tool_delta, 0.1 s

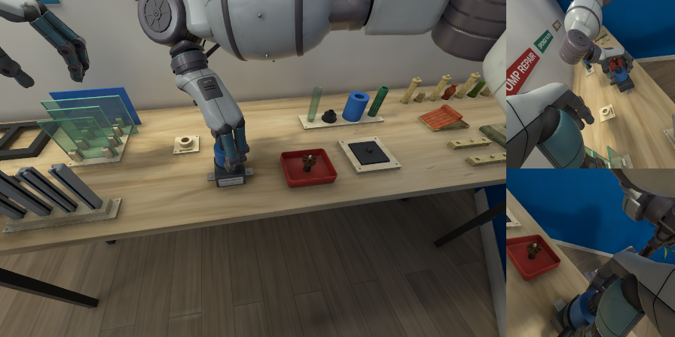R -57 324 335, 0 100 1, 51 0 -86, 54, tips 21 16 153, 30 91 155, 6 90 155. L -386 179 395, 0 100 0, -93 -1 -36, 64, tips 21 -16 153, 30 -100 155, 5 -100 155. Camera 1265, 0 75 66, 100 0 0

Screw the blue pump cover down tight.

R501498501500499541482t503539492i499478494m500489496 L500500500500500500501t500500500i500500500m500500500
